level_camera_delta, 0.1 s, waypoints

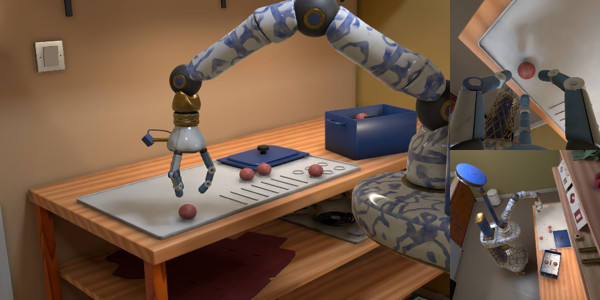R -107 422 1323, -4 100 -6, 46 7 89, 52, tips 0 -34 147, 29 17 146, -30 17 146. Base. Camera 505, -1 25 97, 100 4 0

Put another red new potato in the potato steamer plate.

R500507501499500500499t500500500i500500500m500500500 B500500500
